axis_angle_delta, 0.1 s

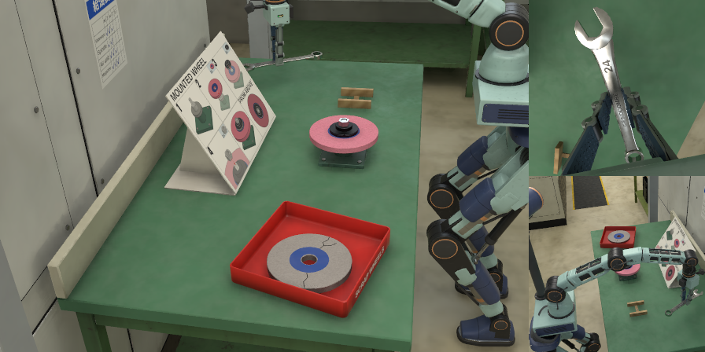R 704 -82 104, 0 0 -100, 46 -89 0, 23. Base. Camera 290 1868 935, 20 -82 -54, -98 -21 -5

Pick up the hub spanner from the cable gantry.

position: -3.5 -0.7 4.0; rotation: 0.18 0.06 -0.98 1.3; gripper: 0.0
base: 0.0 0.0 0.0
